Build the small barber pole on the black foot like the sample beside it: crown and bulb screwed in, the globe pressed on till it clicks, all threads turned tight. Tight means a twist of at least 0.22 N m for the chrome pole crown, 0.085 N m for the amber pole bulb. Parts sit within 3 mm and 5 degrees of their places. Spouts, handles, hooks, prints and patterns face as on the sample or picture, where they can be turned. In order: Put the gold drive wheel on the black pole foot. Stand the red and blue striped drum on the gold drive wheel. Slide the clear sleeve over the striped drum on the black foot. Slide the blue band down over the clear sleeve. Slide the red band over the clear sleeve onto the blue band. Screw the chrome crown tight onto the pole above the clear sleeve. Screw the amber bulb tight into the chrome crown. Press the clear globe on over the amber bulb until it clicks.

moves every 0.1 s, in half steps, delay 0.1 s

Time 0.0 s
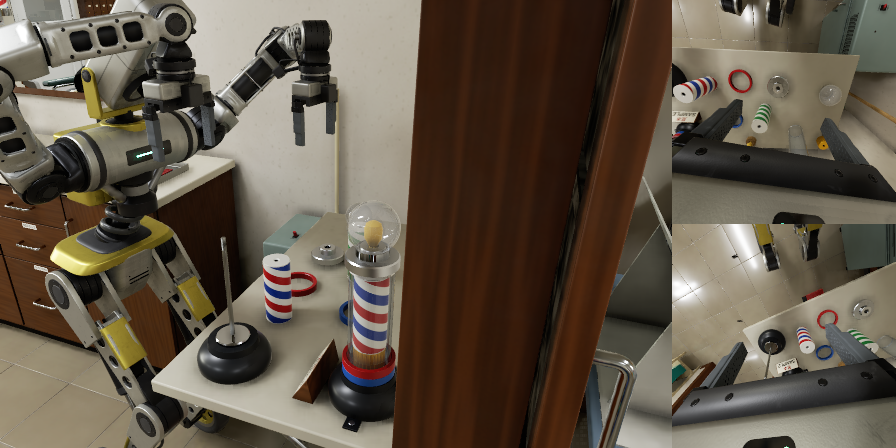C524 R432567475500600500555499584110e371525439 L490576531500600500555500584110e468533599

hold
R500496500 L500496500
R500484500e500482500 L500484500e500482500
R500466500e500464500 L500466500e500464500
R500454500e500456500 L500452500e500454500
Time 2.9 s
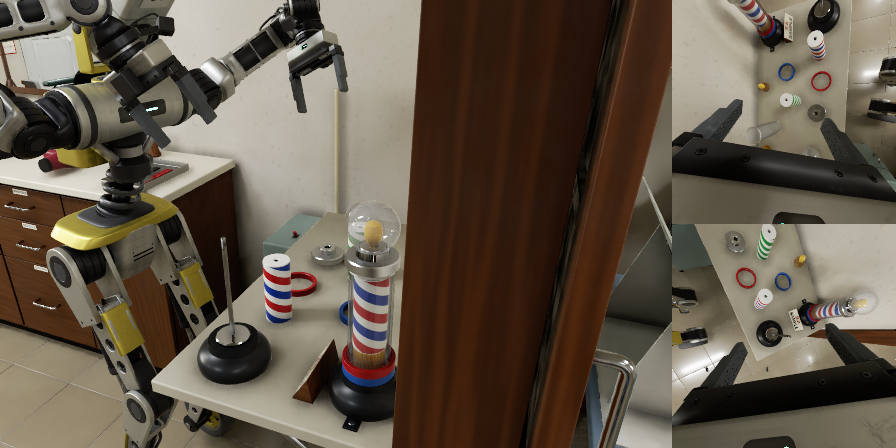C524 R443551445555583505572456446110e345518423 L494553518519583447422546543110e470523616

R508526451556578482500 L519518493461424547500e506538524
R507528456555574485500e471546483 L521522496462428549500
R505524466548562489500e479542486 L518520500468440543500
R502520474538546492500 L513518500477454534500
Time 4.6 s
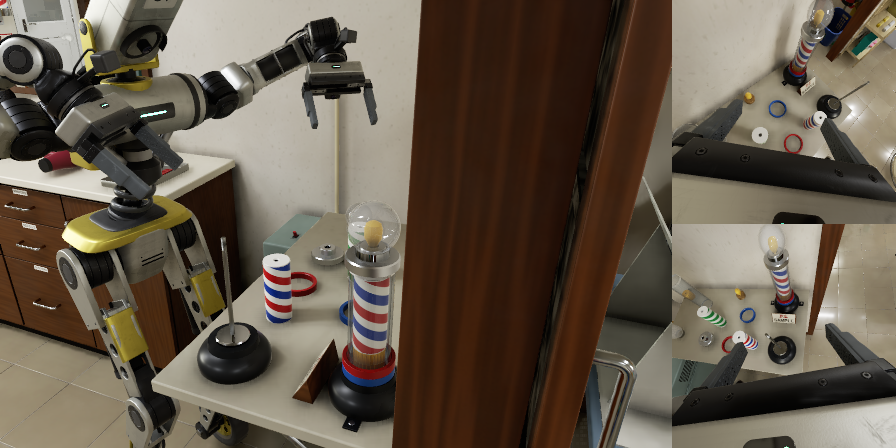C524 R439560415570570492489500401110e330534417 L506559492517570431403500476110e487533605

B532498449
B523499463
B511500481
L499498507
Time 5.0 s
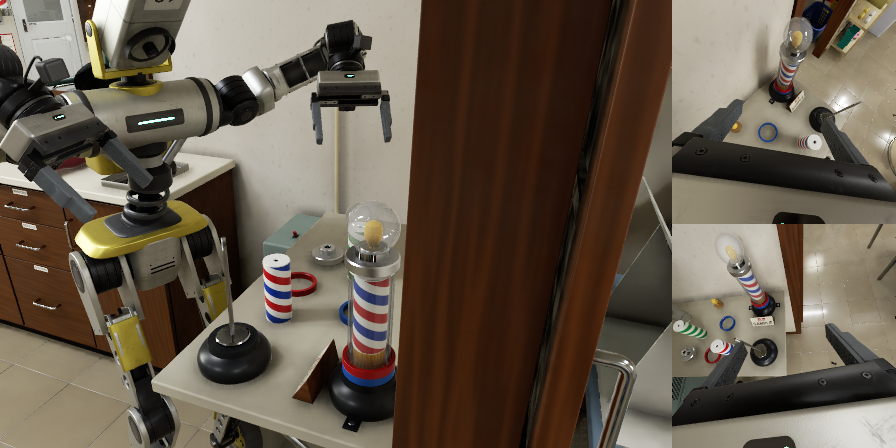C524 R431560400569571483476500403110e323534416 L508560466507571430401500490110e507532578

R501496506
R501498502
hold
hold
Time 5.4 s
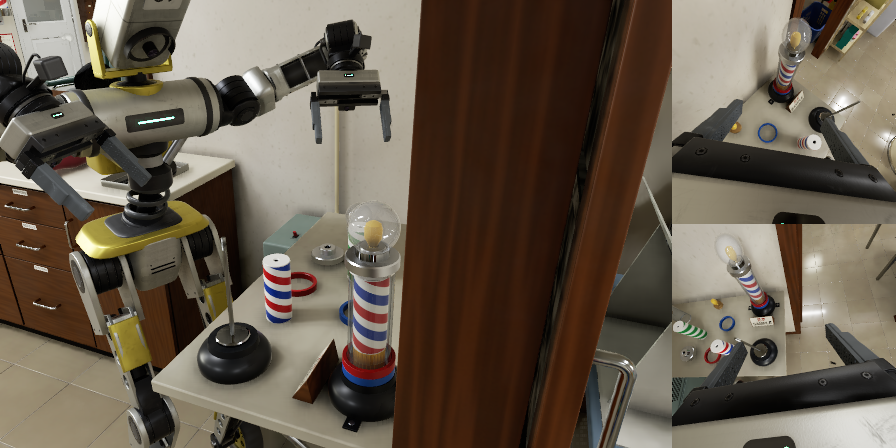C524 R431559400569570482475500403110e323533417 L508559467507570429401500490110e508533577

hold
L508512525500496500500
L519524551497492499500e497558547
L528536576496490500500
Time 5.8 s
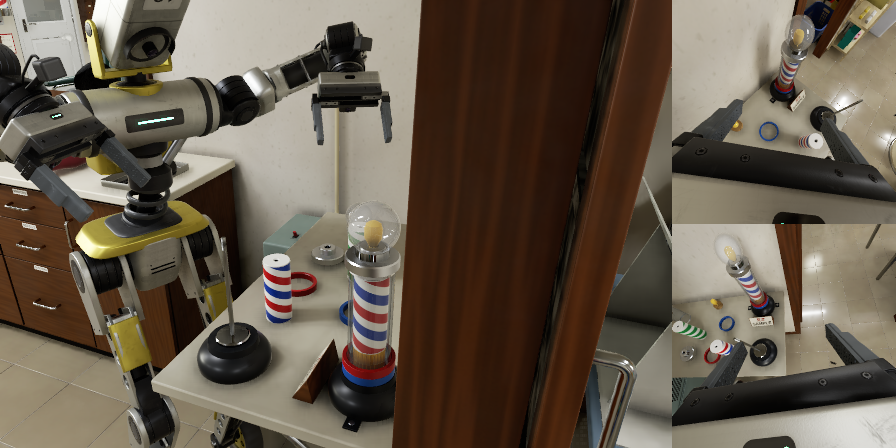C524 R431560400569570482475500403110e323533417 L509561470509570430401500488110e508534579

L535544590497488499500
L535546594497486499500
L535546594497486499500
L538548595497486499500
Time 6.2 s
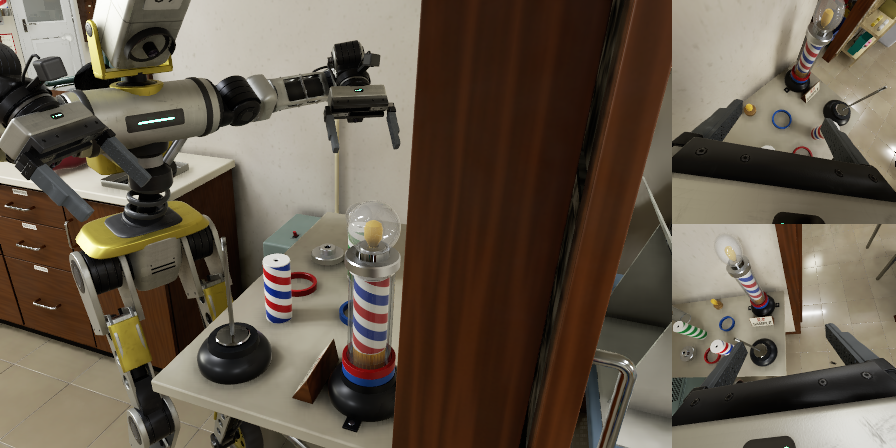C524 R431559400569570482475500403110e323533417 L516570489516568428402500478110e503556594

L539550597497486499500
L539550594497486499500e426600536
L540552592497486499500e422590527
L545554587497484499500e423574521
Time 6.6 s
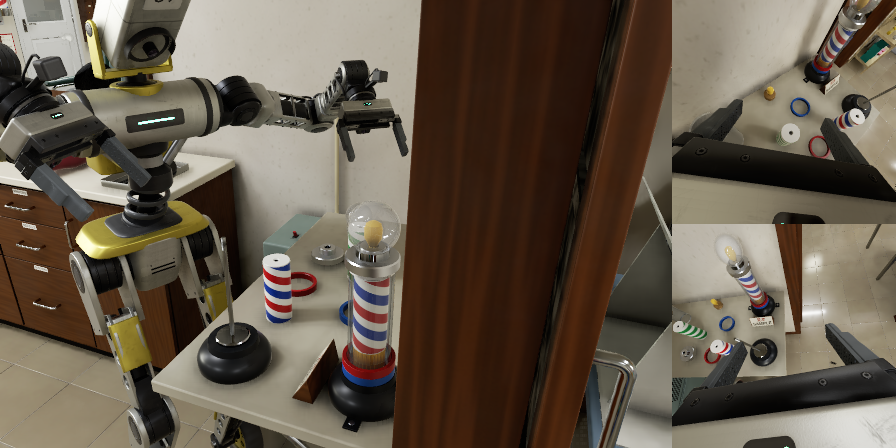C524 R431559400569570482475500403110e323533417 L524581510524566428405500469110e488579605

L550558584497484499460e428556517
L554562580497484499460e436548510
L558564574496484497461e445538503
L561568567496484497500e457530500
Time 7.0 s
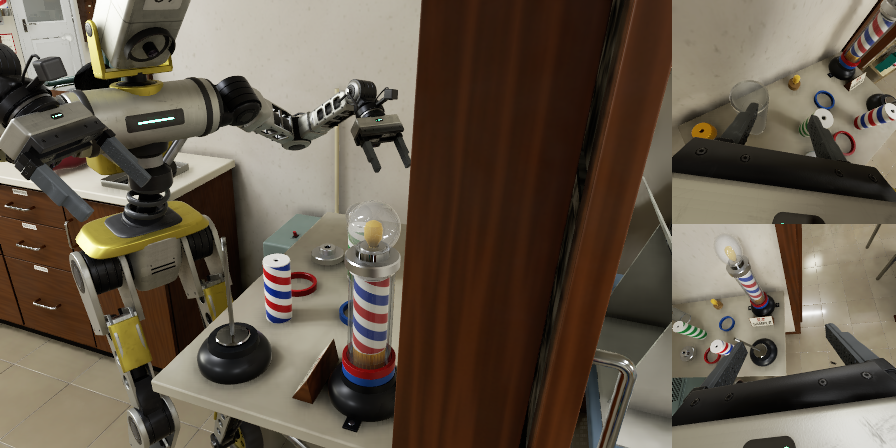C524 R431559400569570482475500403110e323533417 L535593528532563430409500458059e473593608

L565570561497484499500e470520499
L568574553497484499500e483500506
L571574547496484497500
L573574541498484496500
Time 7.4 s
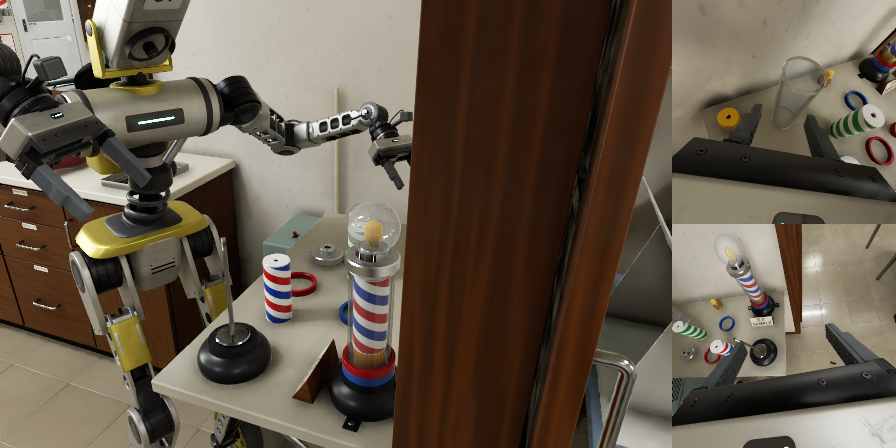C524 R431559400569570482475500403110e323533417 L549609540541561432415499448059e466597609

L576576535498484496500
L579578527496484497500e527520475
L577574519496484497500e535524467
L566562511498486496500e534518469
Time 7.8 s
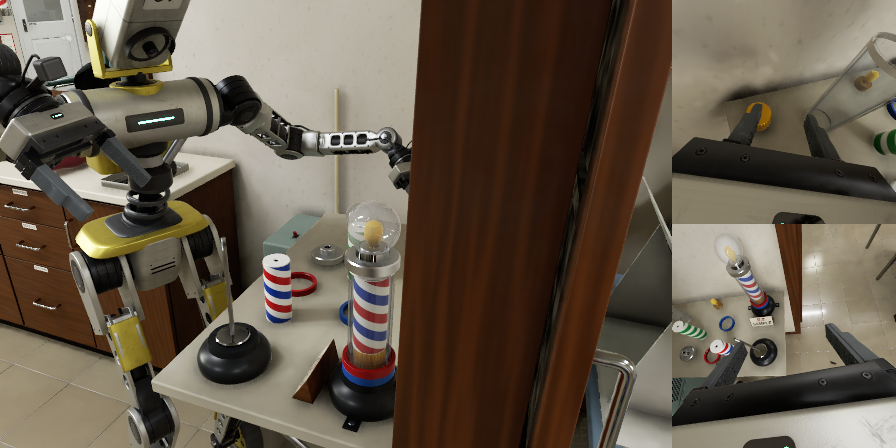C524 R431559400569571482475500403110e323533417 L566626547550559436421499438059e469599606

L551546508499490498500e527512475
L533528503499494498500
L519514502
hold
